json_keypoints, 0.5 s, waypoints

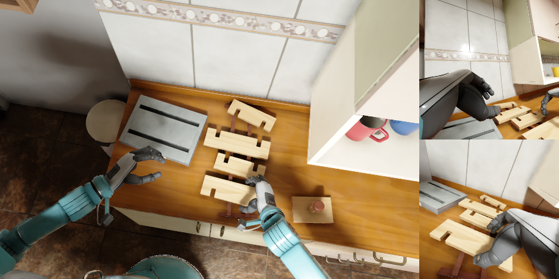R 424 -263 61, 10 42 -90, 99 -15 4, 67, tips 15 6 125, 21 88 126, 4 88 125. L 435 -8 175, 31 -79 -53, -80 9 -60, 27, tips 15 -26 124, 21 -68 126, 4 -68 126. Base. Camera 202 -178 1044, 36 5 -93, 16 -99 1
{"right": {"points": [412.4, -313.9, 168.9, 381.4, -256.6, 59.2, 467.0, -269.7, 62.4], "thumb": [15.1, 6.1, 124.6], "index": [21.1, 87.8, 125.7], "middle": [4.2, 87.6, 125.3]}, "left": {"points": [398.4, 86.4, 238.9, 416.2, -6.1, 160.8, 454.0, -10.6, 189.2], "thumb": [15.1, -25.5, 124.3], "index": [21.0, -67.6, 125.6], "middle": [4.2, -68.4, 125.6]}, "base": [0.0, 0.0, 0.000]}

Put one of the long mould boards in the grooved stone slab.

{"right": {"points": [428.0, -322.9, 182.8, 388.5, -278.0, 70.0, 475.3, -286.3, 70.0], "thumb": [15.3, 6.3, 124.6], "index": [21.1, 88.6, 125.5], "middle": [4.1, 87.0, 124.8]}, "left": {"points": [389.8, 24.2, 290.3, 416.1, -47.3, 194.4, 447.9, -63.3, 227.4], "thumb": [15.3, -25.2, 124.0], "index": [21.0, -67.3, 125.1], "middle": [4.2, -68.4, 125.4]}, "base": [0.0, -0.5, 0.000]}
